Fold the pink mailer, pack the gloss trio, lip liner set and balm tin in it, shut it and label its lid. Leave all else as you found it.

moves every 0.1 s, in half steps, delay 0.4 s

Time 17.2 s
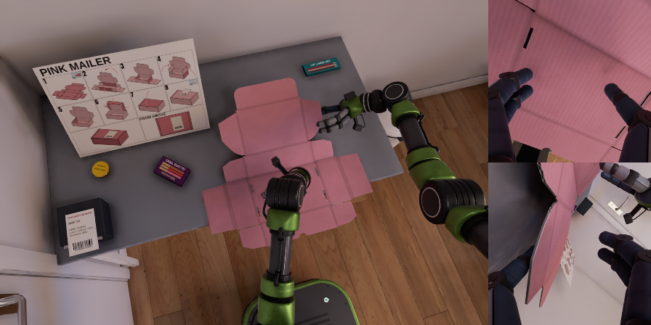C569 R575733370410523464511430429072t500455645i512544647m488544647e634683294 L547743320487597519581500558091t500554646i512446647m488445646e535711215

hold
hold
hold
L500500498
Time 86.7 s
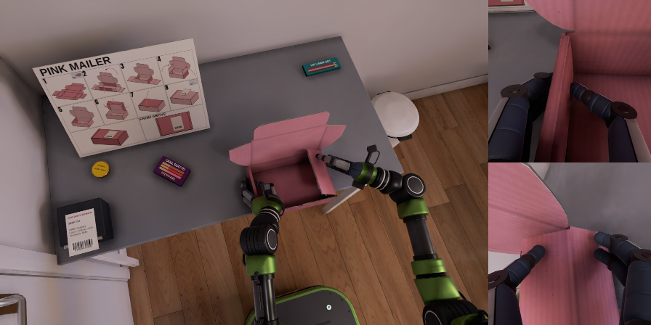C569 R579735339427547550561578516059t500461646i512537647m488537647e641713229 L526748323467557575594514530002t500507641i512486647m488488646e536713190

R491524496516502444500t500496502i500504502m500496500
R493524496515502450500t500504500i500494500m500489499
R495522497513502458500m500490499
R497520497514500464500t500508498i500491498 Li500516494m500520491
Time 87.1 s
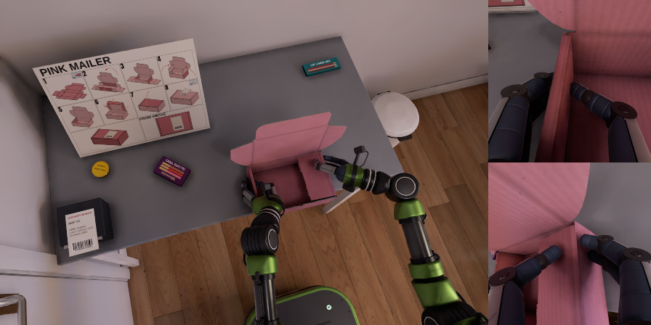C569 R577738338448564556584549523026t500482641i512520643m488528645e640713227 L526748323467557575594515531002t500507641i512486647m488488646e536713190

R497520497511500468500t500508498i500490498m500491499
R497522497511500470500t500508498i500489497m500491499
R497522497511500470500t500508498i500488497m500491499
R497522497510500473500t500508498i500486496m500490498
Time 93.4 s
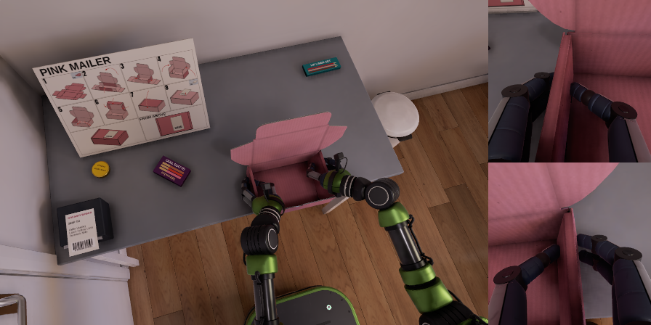C569 R578746339481572567597503524018t500481644i512516646m488517645e639713226 L526748323467557575594514530002t500507641i512486648m488488646e536713190

R508520500494500507500
R508518500494500509500
R508518500493498513500
R509516498494498517500
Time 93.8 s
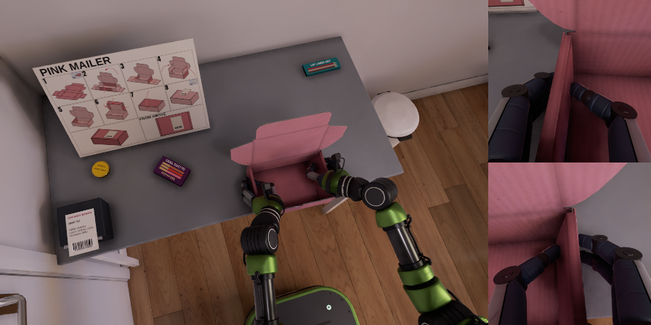C569 R578746339483572567597500524016t500483643i512515645m488516645e638713227 L526748323467557575594514530002t500507641i512486648m488488646e536713190

R511516498494500519500
R511514498494500519500
R509512498494500519500t500523490i500485494m500487495
hold
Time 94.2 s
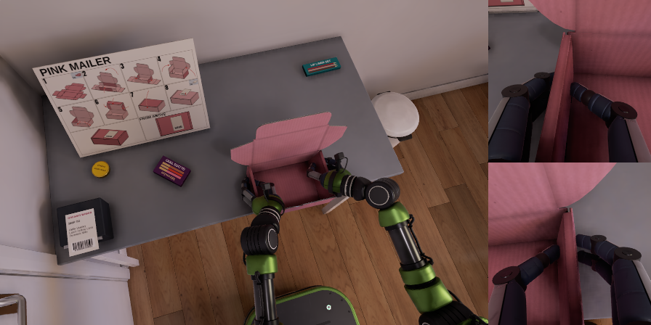C569 R578746339479572566597506524016t500482643i512514645m488515645e639713226 L526748323467557575594514530002t500507641i512486648m488488646e536713190

R507512497
Ri500488495
hold
hold
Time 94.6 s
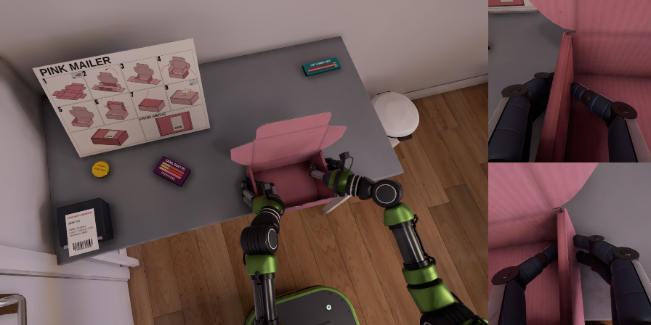C569 R579746339471570565595517525016t500480644i512511644m488514644e639713226 L526748323467557575594514530002t500507641i512486648m488488646e536713190

R507504497496500507500
R507498497495500513500
R508496500493500521500t500525489m500488496
R508494500493500525500
R508494502492500529500
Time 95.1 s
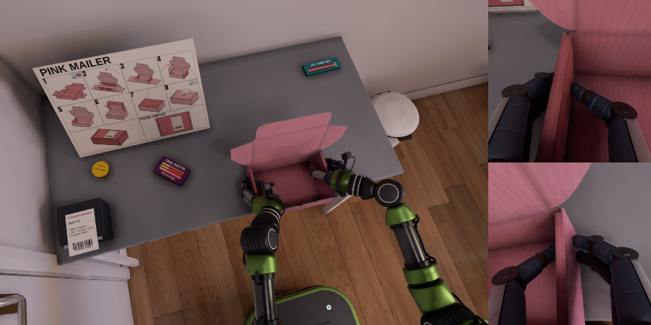C569 R579747339468570564595520525016t500480644i512511644m488514644e640713225 L526748323467557575594514530002t500507641i512486648m488488646e536713190

R508492502492500529500t500522489i500488496m500486495
R504494501495500523500t500518491i500489496m500485494
R504494501
Ri500490496 L499514496500498500500
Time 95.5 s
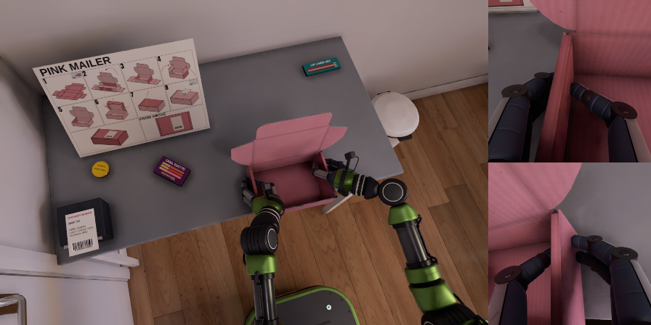C569 R579746339462569562593529524011t500484643i512509644m488513644e640713225 L526748323467557576594514530002t500507641i512486648m488488646e536713190

Rt500520490i500491496
hold
hold
R498500498510502490500t500519491i500493497m500488496
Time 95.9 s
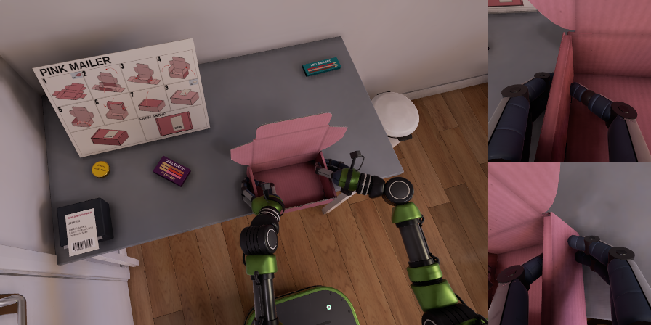C569 R580746339454566559588541523007t500486643i512506643m488513644e640713226 L526748323468557576594514530002t500507641i512486648m488488646e536713190

R497502497521504476500t500516493i500495499m500490497
R495506495530506463500t500513494i500497499m500492498
R495508495533506460500t500510496i500497499
R495510495533506458500t500509496m500494498 L497514495
R495514495531506458500i500495498
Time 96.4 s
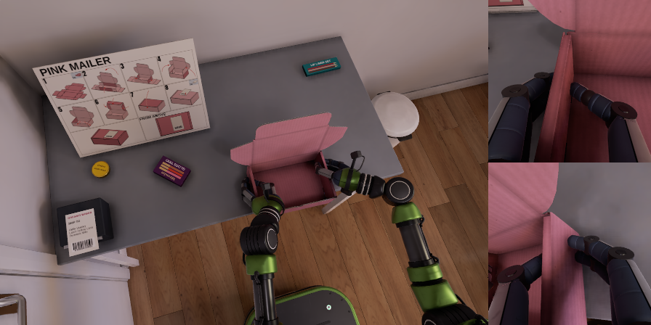C569 R580746339455566560589540524007t500486643i512506644m488513644e640713225 L526748323468557576594514530002t500507641i512486648m488488646e536713190

R497516495524504466500t500509497i500494498m500495499
R498518498515502477500t500508498m500496500
R498522498508500483500t500507498m500497500
R498526498505502487500t500508497m500498500
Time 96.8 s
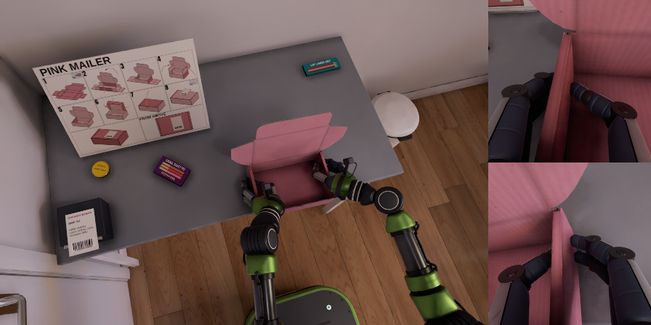C569 R580747339471562573595515525006t500487643i512509645m488511644e641713221 L526748323467557576594514530002t500507641i512486648m488488646e536713190

R498526498
Rt500507497
hold
hold
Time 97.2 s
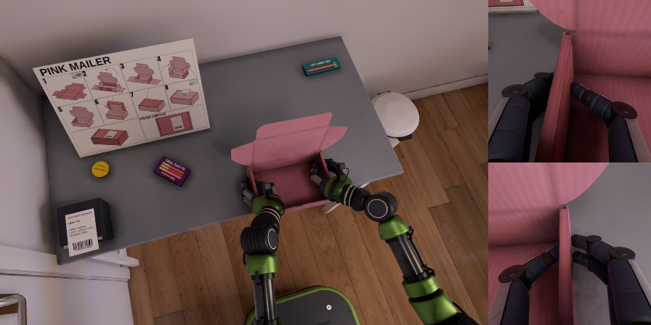C569 R580747338481558579597498525005t500487643i512509645m488509644e641713220 L526748323467557576594514530002t500507641i512486648m488488646e536713190

R498526498507504495500t500507498 Lt500484491i500510498m500518492
R497530497508504491500 Lt500486492i500507498m500516493
R497532497508504490500 Lt500488494m500514494
R497534497508504490500 Lt500489495i500506498m500513495
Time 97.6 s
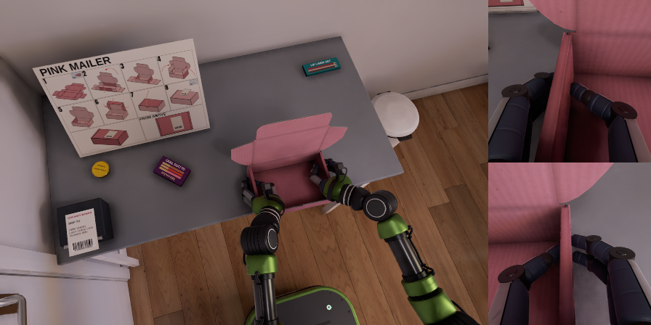C569 R580747338482559579596495526006t500487643i512509645m488509644e641713221 L526748323467557576594514530002t500507641i512486648m488488646e536713190

R497534497 Lt500490495m500512495
L497512497500500498500t500491496i500505498
R498524498507506504500 L496508501502504492500t500492496m500511495
R498514498506506511500 L493502505505506485500
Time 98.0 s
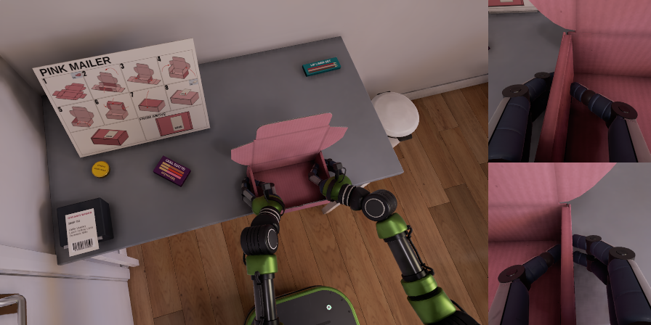C569 R580747338484560579596492527006t500486644i512509645m488509644e641713221 L526748323467557575594514530003t500507641i512485648m488488646e536713190

R498504498505506517500 L492494509507510479500t500493497m500511496
R498498500506504518500t500509497i500493497m500498499 L490488510509512477500
R500496500507502514500 L492488509t500492497i500505499
Ri500492497m500497499 L495490503504508489500
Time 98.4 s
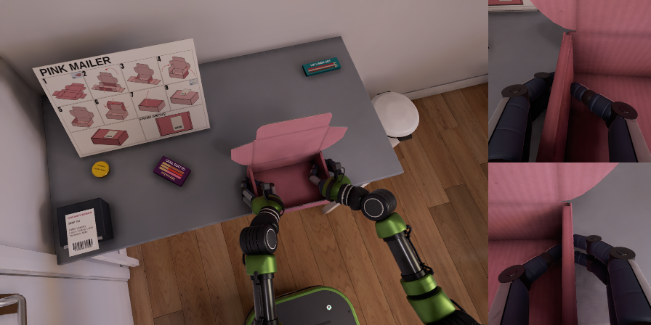C569 R580748338484561578596491527006t500486644i512509645m488509644e641713221 L526748323469557576595512529004t500507641i512485648m488487646e536713190

R502498498505500505500i500493498
Li500504498m500514494
hold
hold
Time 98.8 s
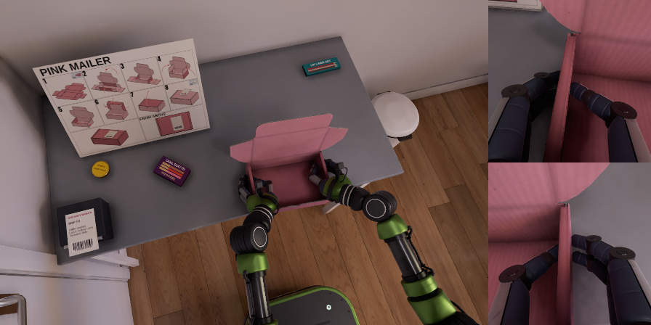C569 R579747338481559578597499525006t500487644i512509645m488509644e641714220 L525747325477558578596503527004t500507641i512485648m488486647e535714191

R496502509 L497500503
R492502519 L492500510502502498500
R483502531502498500500 L483500523502500498500
R477502540502496500500 L477500530
R471502549500494500500 L472500537502498498500
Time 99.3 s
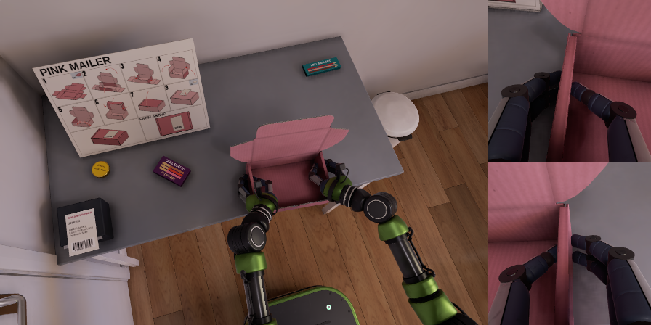C569 R579747338480558579597500524006t500486644i512509646m488509644e642714219 L525747325478558579597501526004t500507642i512485648m488486647e535713192

R468502557500494500500 L469500542502498498500
R464504562500494500500 L467500548502496498500
R464502564502494500500 L465500550502496498500
R464502562502494500500 L465500548502496498500
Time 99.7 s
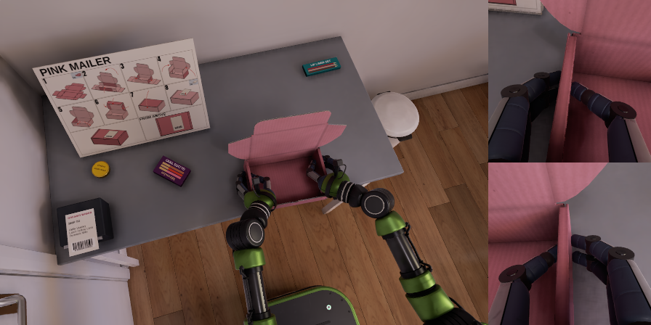C569 R577746342479557579597500525006t500486644i512509646m488509644e640713223 L523747328478558579596501527004t500507642i512485648m488485647e535713195

R465502558502494500500 L468500544
R471502551 L471500539502498498500
R475502542502496500500 L477498532504498499500
R483502531 L483498523
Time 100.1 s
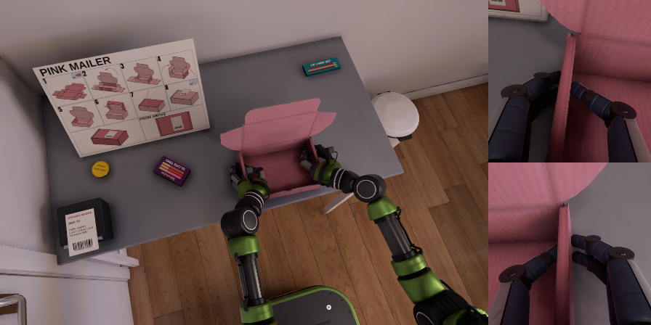C569 R571746351477558578596500528005t500486644i512509646m488509644e635712233 L518747336475558577595501530004t500507642i512485648m488486647e533712203

R489502522t500507497i500495498m500498499 L489498514t500495497i500504499m500511496
R495502513t500502499i500498499m500499500 L494500507t500498499i500501500m500504499
Rt500499500i500501500m500501500 Lt500501500i500499500m500499500
Rt500498500i500502500m500502500 Lt500502500i500498500m500498500
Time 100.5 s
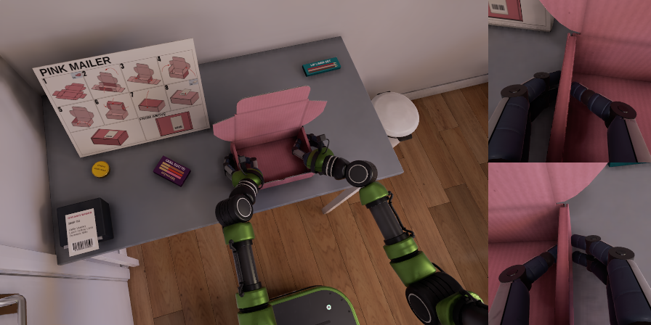C569 R566747360475558578595500531005t500486644i512509646m488509644e631710243 L513747343473558576595501532004t500507642i512485648m488486647e531710210

Rt500497500i500504500m500504500 L498500500502502498500t500503500i500497499m500497499
R500502500t500497500i500505500m500505500 L498500498t500504500i500496499m500496499
Rt500494500i500509500m500508501 Lt500509502i500495499m500495499
Rt500493501i500508501m500508502 Lt500509503m500497500
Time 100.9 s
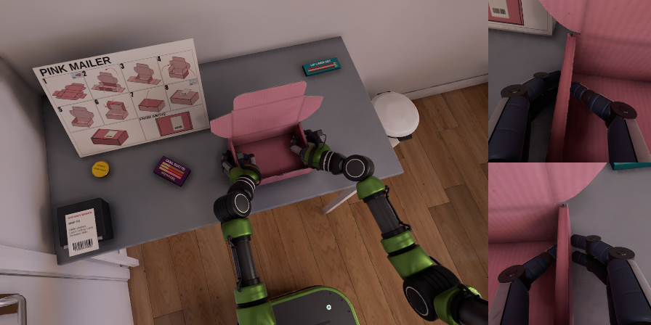C569 R564747363474558577595500532007t500485644i512509645m488509644e630708246 L512747345472558577594501533006t500508642i512484648m488484648e530710212

Rt500496501i500506501 Lt500508503i500498500
Rt500500501m500504501 Lt500505502
Lt500503501i500501500
Ri500501500
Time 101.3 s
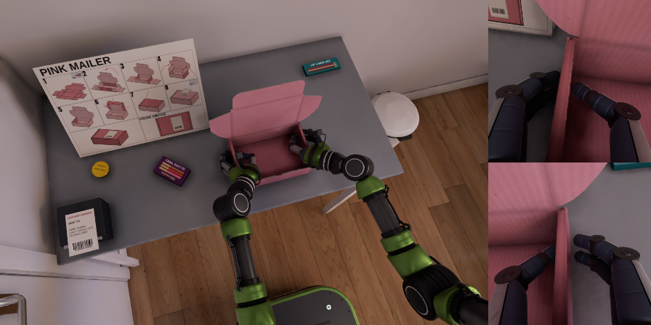C569 R564747363474558578595500532017t500481644i512514645m488514645e630708246 L511747345473558577594501533015t500513642i512480647m488480647e530710212

Lt500501500
hold
hold
hold
hold
